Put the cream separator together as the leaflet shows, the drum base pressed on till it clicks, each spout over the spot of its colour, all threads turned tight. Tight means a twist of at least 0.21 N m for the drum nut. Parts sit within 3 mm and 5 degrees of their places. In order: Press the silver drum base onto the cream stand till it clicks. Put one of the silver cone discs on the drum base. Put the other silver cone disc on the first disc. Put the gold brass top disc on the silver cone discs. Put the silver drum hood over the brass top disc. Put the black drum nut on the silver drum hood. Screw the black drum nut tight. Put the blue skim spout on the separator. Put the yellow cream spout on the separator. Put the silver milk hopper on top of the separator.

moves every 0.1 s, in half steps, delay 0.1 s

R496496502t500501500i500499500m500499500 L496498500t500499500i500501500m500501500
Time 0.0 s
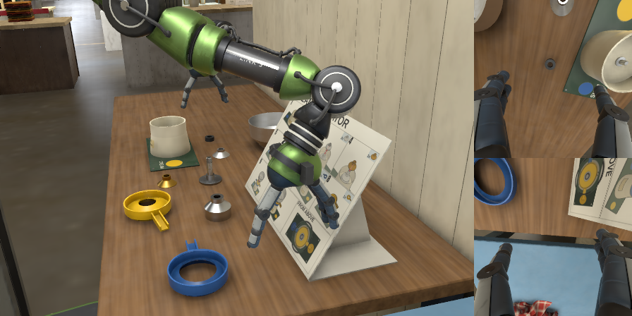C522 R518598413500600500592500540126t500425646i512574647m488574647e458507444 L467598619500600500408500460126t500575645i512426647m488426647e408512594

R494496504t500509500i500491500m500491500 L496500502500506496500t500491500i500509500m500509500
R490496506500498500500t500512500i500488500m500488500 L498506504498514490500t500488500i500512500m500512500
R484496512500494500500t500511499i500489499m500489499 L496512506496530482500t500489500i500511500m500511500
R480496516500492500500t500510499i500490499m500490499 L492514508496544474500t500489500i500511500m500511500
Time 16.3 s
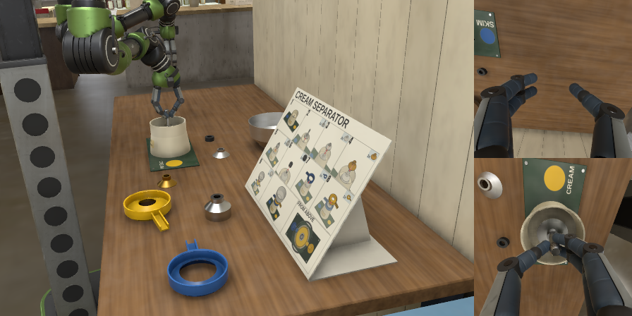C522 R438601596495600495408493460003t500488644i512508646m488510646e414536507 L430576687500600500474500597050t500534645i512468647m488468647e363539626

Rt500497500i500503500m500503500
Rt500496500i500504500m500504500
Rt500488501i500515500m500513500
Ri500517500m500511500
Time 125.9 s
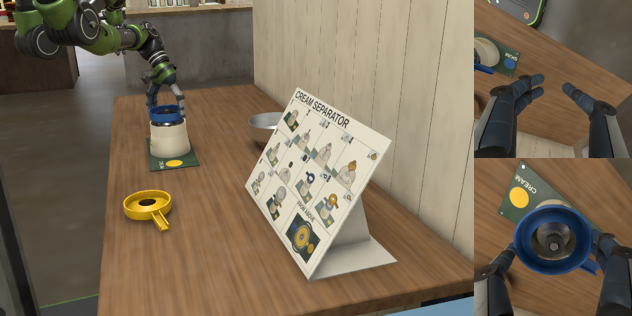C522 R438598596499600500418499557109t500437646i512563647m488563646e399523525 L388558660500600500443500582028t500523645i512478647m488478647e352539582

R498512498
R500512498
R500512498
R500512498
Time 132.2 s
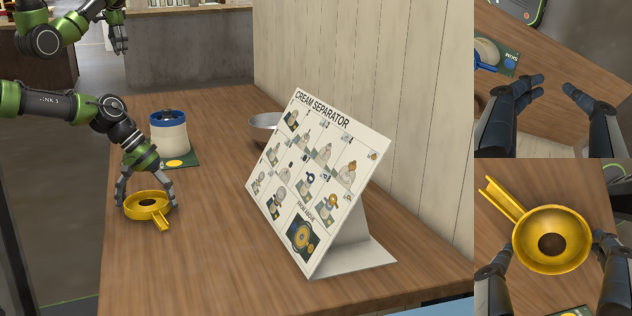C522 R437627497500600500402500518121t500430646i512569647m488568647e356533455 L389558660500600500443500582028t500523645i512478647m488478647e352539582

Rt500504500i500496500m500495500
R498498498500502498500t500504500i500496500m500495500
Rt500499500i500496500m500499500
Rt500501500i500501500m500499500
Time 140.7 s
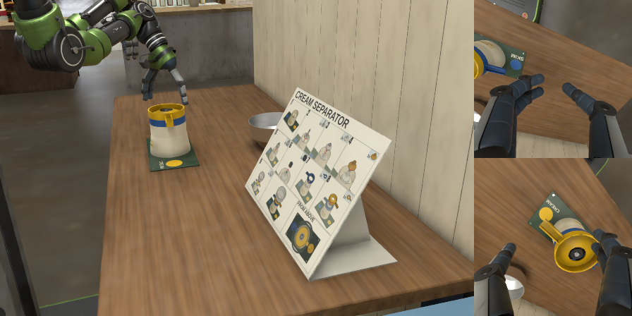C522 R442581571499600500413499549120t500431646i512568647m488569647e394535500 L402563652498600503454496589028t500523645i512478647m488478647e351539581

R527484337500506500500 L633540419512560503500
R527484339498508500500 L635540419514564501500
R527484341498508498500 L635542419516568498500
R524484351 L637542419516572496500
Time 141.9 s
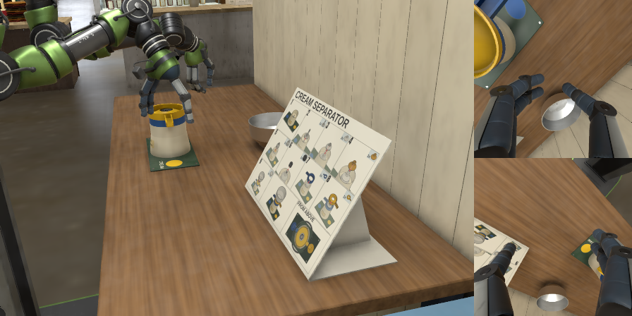C522 R453575512500600500416500555120t500431646i512568647m488568647e374538466 L471584613518595524561470573028t500523645i512478647m488478647e364538580

L630542427507556487500
L620542432505548487500
L603544444503538490500
R498500500 L578544456501528492500
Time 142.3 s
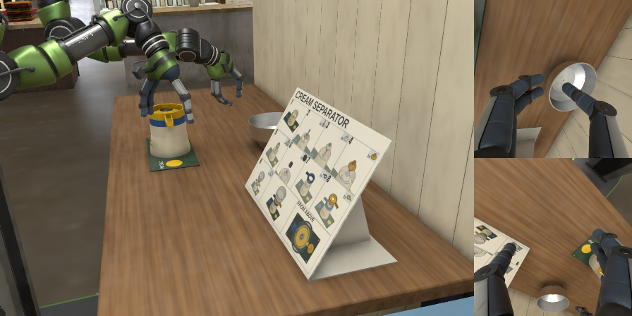C522 R453575511500600500416500555120t500431646i512568647m488568647e374538466 L494592600531593521579462548028t500523645i512478647m488478647e376535579

L551544471499520494500
L527538485500512496500
L509532493
L502524500
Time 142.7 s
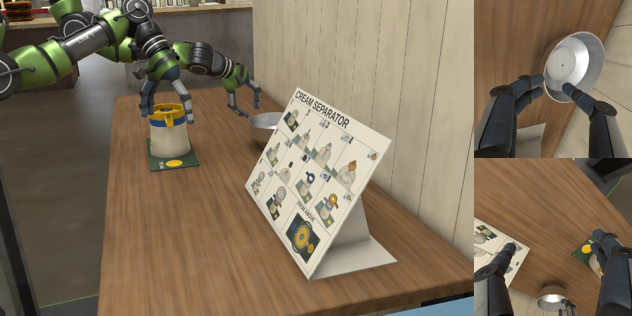C522 R453576511500600500416500555120t500431646i512568647m488568647e374538466 L505599593537591517584459536028t500523645i512478647m488478647e386532579

L498518500500502498500
hold
hold
L498500500
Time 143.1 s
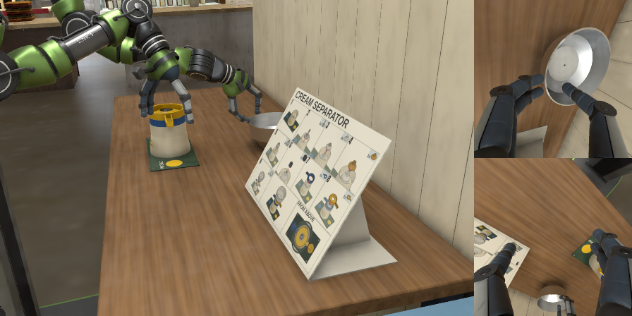C522 R453576511500600500416500555120t500431646i512568647m488568647e374538466 L505603593538591516584459535028t500523645i512478647m488478647e387531579

hold
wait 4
R498500502
hold
hold
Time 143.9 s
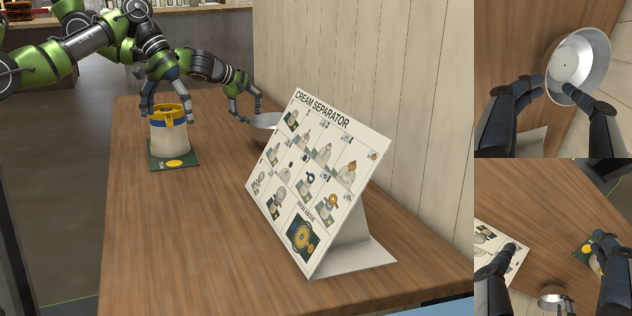C522 R453576511500600500416500555120t500431646i512568647m488568647e374538466 L505603593538591516584459535028t500523645i512478647m488478647e387531579

hold
L498512500
L498528502500498500500
R498498500 L500544502500496500500
L500552502
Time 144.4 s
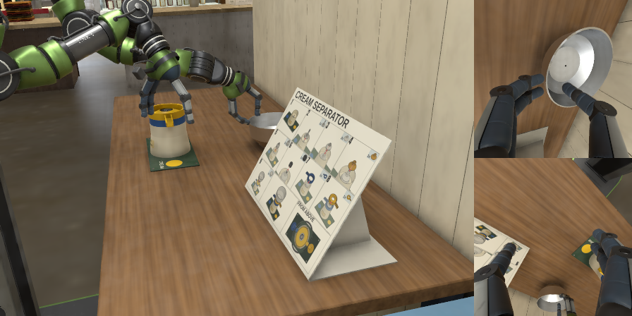C522 R453576512500600500416500555120t500431646i512568647m488568647e374538466 L505605593538591516584459535028t500523645i512478647m488478647e388531579

L500550500
L498542500500498500500t500496500i500504500m500504500
L498526500i500505500m500505500
Lt500496500i500505500m500505500
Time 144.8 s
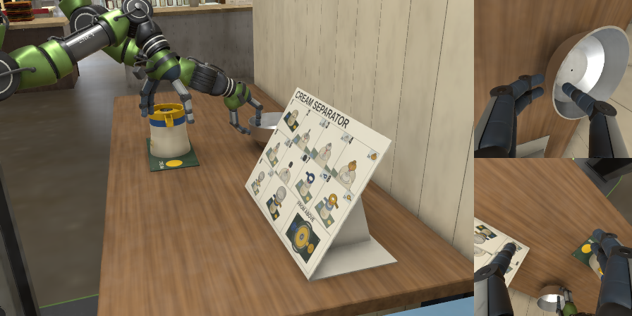C522 R453576512500600500416500555120t500431646i512568647m488568647e374538466 L506614594538591517583459537026t500522645i512479647m488479647e395528579

L496502500500502500500t500496500i500505500m500505500
Lt500496500i500505500m500505500
Lt500496500i500505500m500505500
L498498500500502500500t500496500i500505500m500505500
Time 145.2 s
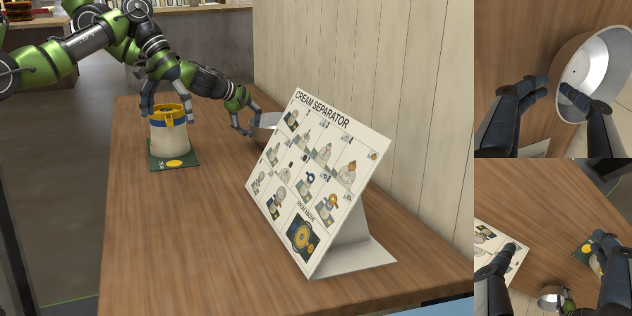C522 R453576512500600500416500555120t500431646i512568647m488568647e374538466 L505616594538591517583459536015t500517645i512485647m488485647e396527579

Lt500496500i500505500m500505500
Lt500496500i500505500m500505500
Lt500496500i500505500m500505500
Lt500496500i500505500m500502500
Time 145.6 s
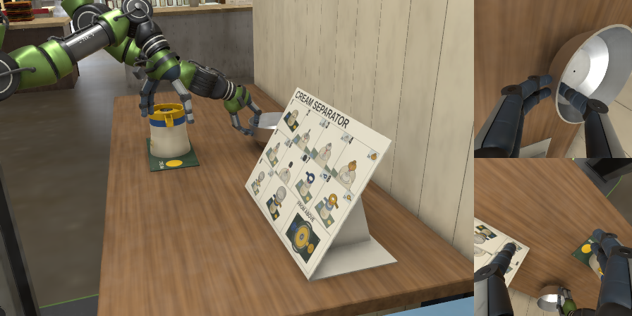C522 R453576512500600500416500555120t500431646i512568647m488568647e374538466 L506616594538591517584459536004t500512645i512491647m488491647e396527579

Lt500496500i500500499m500500499
Lt500499500i500502499m500502499
Lt500489494i500511495m500511495
Lt500479487i500520490m500520491
L498494500t500472481i500525486m500525487
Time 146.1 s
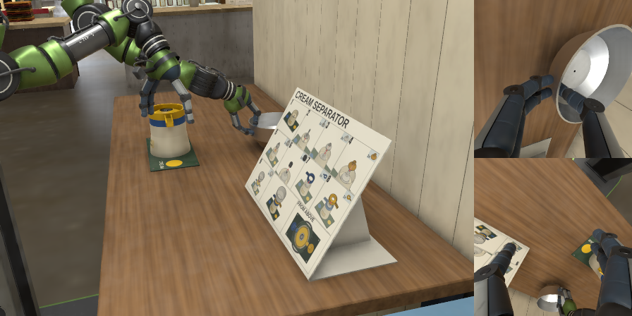C522 R453576512500600500416500555120t500431646i512568647m488568647e374538466 L505616594538591517584459536000t500508645i512493647m488493646e396527579

L498484498500502498500m500523487
L496472498i500523487
L492460499500500498500
L480448500
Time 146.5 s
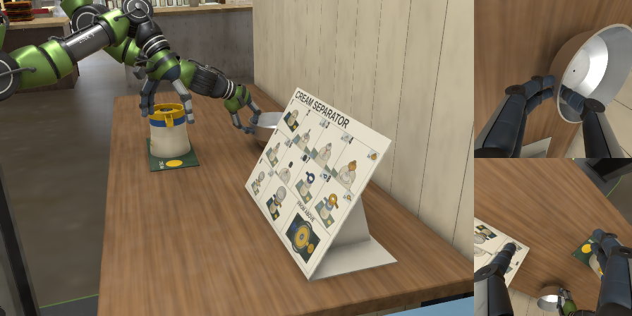C522 R453576512500600500416500555120t500431646i512568647m488568647e374538466 L505615594538591516584459535000t500508644i512495646m488495646e394528579

L457440496500498498500
L433436492500496498500
L412434488
L394434486502494500500
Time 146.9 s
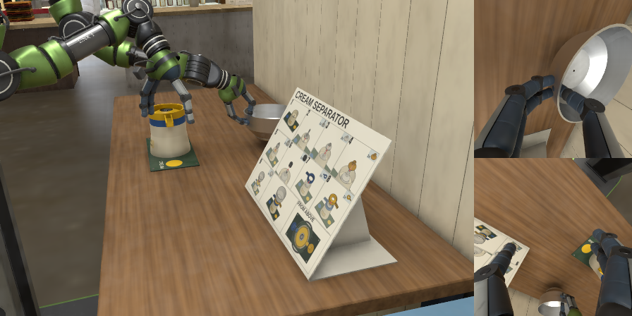C522 R453576512500600500416500555120t500431646i512568647m488568647e374538466 L500606593538591516584459537000t500508644i512495646m488495646e382533579

L380432485502494500500
L370432482502492498500
L366432483502492498500
L364430483502490498500
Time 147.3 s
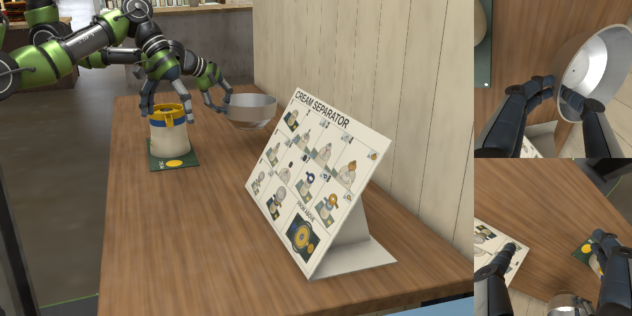C522 R453576512500600500416500555120t500431646i512568647m488568647e374538466 L481595591537591518583459539000t500508644i512495646m488495646e360538579

L364430485500490498500
L364430485500490498500
L364432485502490500500
L364432483502490500500
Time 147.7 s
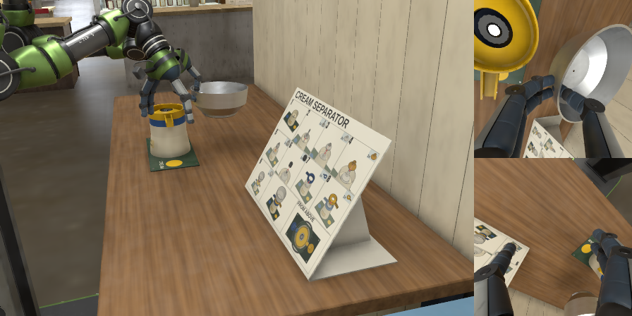C522 R453576512500600500416500555120t500431646i512568647m488568647e374538466 L458583588536591519580459544000t500508644i512495646m488495646e338538581

L366432483502492500500
L372438484502492498500
L380446487502494498500
L399462490502494498500
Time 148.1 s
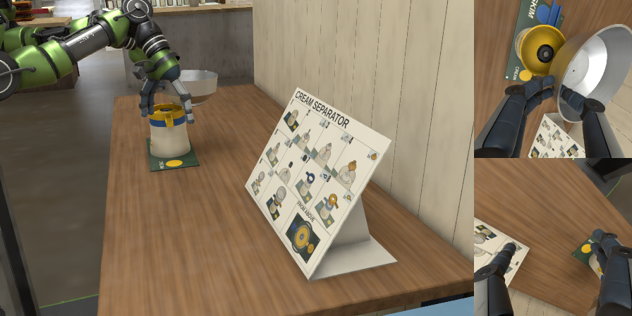C522 R453576512500600500416500555120t500431646i512568647m488568647e374538466 L438574585535591521579460547000t500508644i512495646m488495646e319533588

L419480492
L445500493
L468516497
L486526497
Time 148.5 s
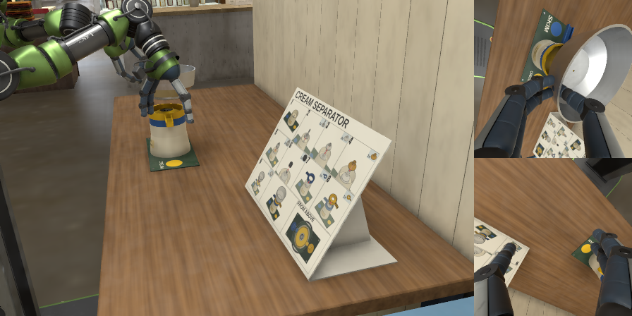C522 R453575512500600500416500555120t500431646i512568647m488568647e374538466 L420568583534591522577459549000t500508644i512495646m488495646e309528598

L494526499
L498518498
hold
hold
